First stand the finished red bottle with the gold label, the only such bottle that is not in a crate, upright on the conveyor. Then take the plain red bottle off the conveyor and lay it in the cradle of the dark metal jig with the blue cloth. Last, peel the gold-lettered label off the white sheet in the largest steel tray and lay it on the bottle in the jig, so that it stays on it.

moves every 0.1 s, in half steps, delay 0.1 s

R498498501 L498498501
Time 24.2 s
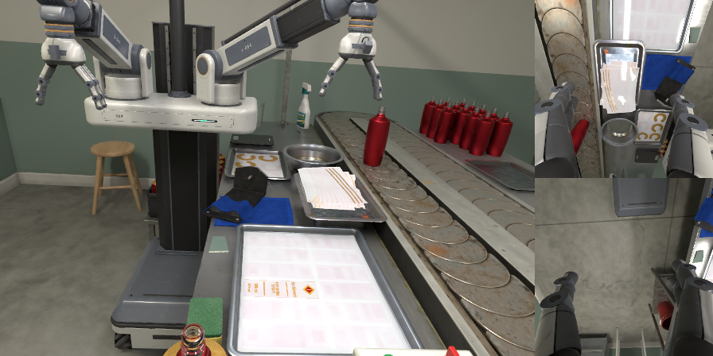C523 R377552466500600501600500502126t500425646i512574647m488574647e376500489 L553537483500600500400500497126t500575645i512426647m488426647e537486498

R498502501 L498502501
R498516501e500518500 L498514501e500516500
R501532502e500534500 L499530503e500534500
R501544502e501546502 L498544501e500546500
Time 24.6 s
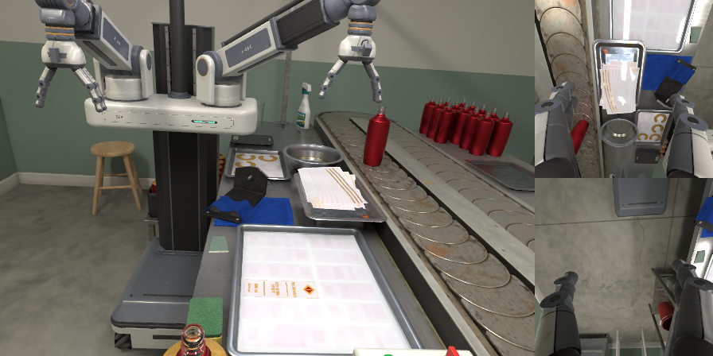C523 R376556466500600501600500502126t500425646i512574647m488574647e376504489 L553541483500600500400500497126t500575645i512426647m488426647e537490498

R498552501e500552500 L500552500e500552500
R498550501e498550501 L500550500e500550500
R498544501e500544500 L499542503e501546502
R501538502e500540500 L499538503e500542500
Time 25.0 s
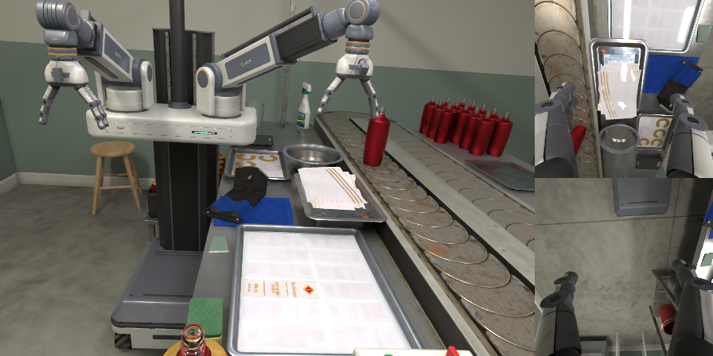C523 R376567466500600501600500502126t500425646i512574647m488574647e376515489 L553552483500600500400500497126t500575645i512426647m488426647e537501498

R499536503e500540500 L498538501e500540500
R498536501e500540500 L498538501e500540500
R498530501e499534498 L498530501e500534500
R498516501e500520500 L500514500e502518499
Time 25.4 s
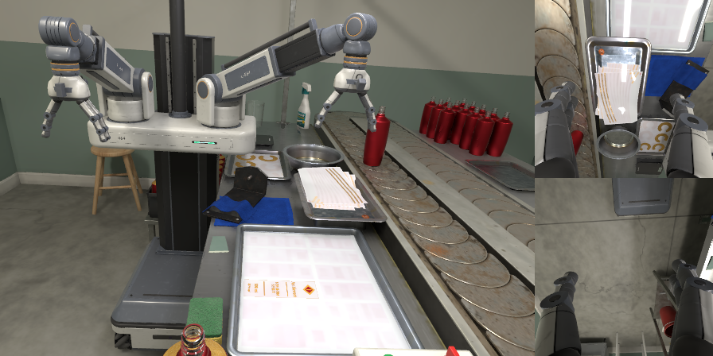C523 R376574466500600501600500502126t500425646i512574647m488574647e376521490 L553560483500600500400500497126t500575645i512426647m488426647e537507498

hold
hold
hold
R501500502
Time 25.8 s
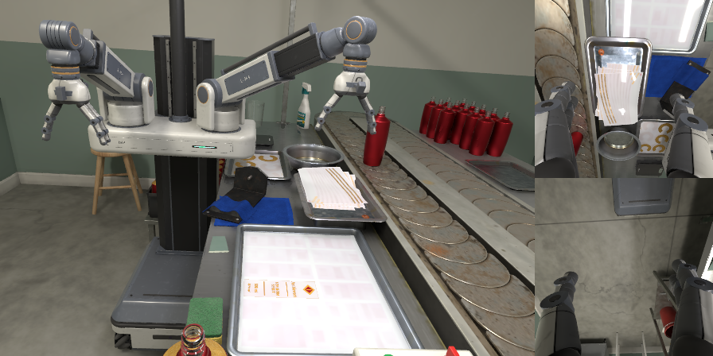C523 R376575466500600501600500502126t500425646i512574647m488574647e376524489 L553561483500600500400500497126t500575645i512426647m488426647e537510498

L499498503t500498500i500502500m500502500
L503498514499494498500t500490500i500510500m500510500
L512496532495486496500t500493502i500504501m500504501
L522494552495478494500t500501500i500500499m500500499
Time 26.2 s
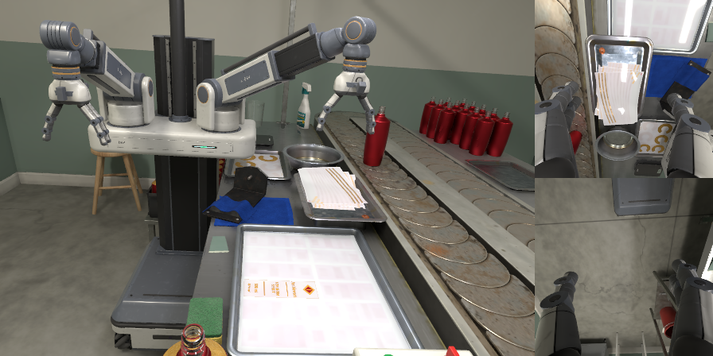C523 R377575466500600501600500502126t500425646i512574647m488574647e376524489 L554561486501600499400501493118t500568646i512433647m488433647e537510501

L528494567493470490500t500498499i500504499m500504499
L532496576493466490500t500498499i500504500m500504500
L532494580490464489500t500497499i500504500m500504500
L535494581490462489500t500497501i500503501m500503501
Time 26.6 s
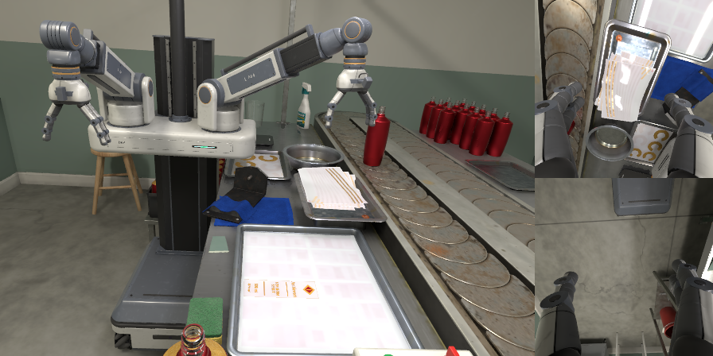C523 R377575466500600501600500502126t500425646i512574647m488574647e376524489 L561560500509599494405506469114t500567646i512435647m488435647e538510517

L535494581492462488500t500485503i500513502m500513502
L535494581493464490500t500498500i500501500m500501500
L534494579492464488500t500493501i500506501m500506501
L532494580492462488500t500506498i500494499m500494499
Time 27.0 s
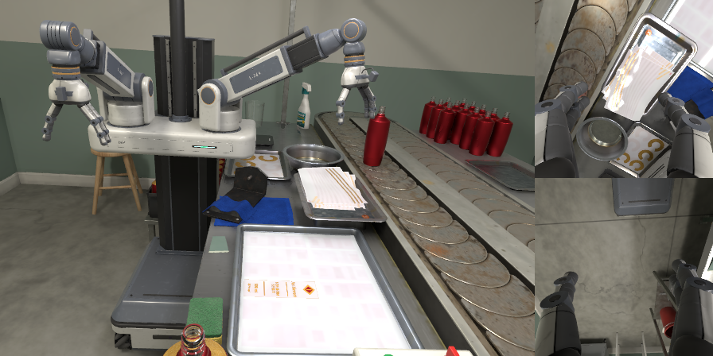C523 R377575466500600501600500502126t500425646i512574647m488574647e376524489 L569559517518598491418510444101t500560647i512441648m488441648e538511532

L532492580492462488500
L535492581492464488500
L535494581492464488500i500498499m500498499
L534494579492462488500
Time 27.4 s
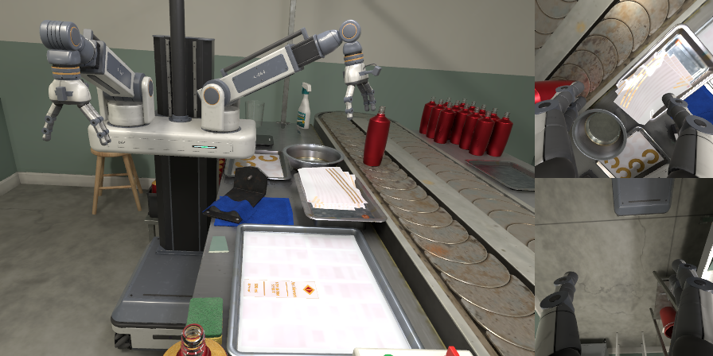C523 R377575466500600501600500502126t500425646i512574647m488574647e376524489 L577558534528595491437511423110t500564646i512437647m488437647e539511546

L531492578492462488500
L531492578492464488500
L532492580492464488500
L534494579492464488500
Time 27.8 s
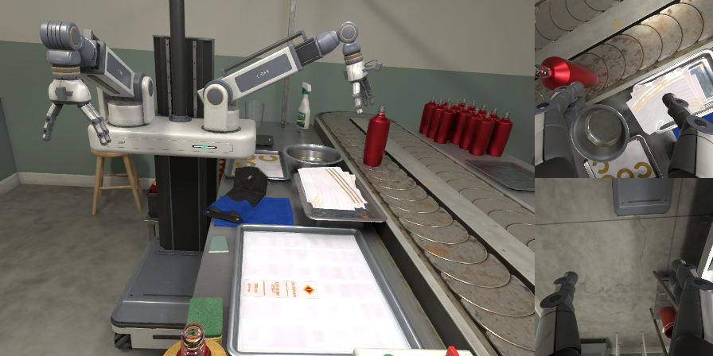C523 R377575466500600501600500502126t500425646i512574647m488574647e376524489 L585557551538592494461510408110t500564646i512437647m488437647e540512558

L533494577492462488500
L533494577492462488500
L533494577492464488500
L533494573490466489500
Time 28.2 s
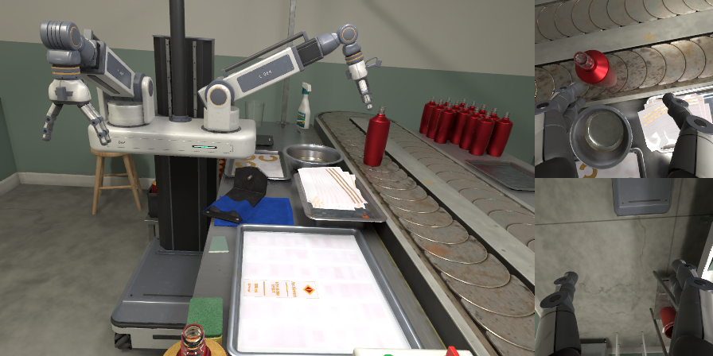C523 R377575466500600501600500502126t500425646i512574647m488574647e376524489 L592556567546589499488505401110t500564646i512437647m488437647e542513568

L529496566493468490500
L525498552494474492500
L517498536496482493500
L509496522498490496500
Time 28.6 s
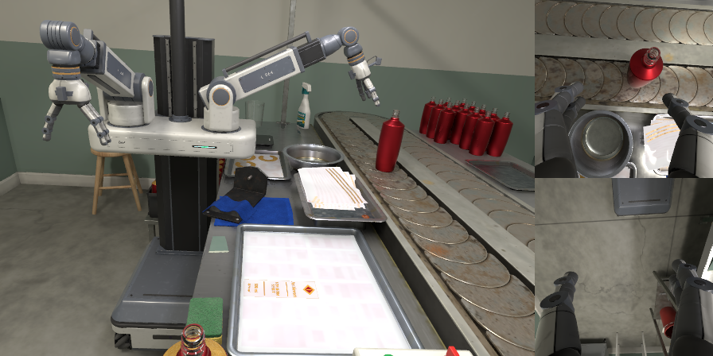C523 R377575466500600501600500502126t500425646i512574647m488574647e376524489 L598556579551586504507500400110t500564646i512437647m488437647e545514575

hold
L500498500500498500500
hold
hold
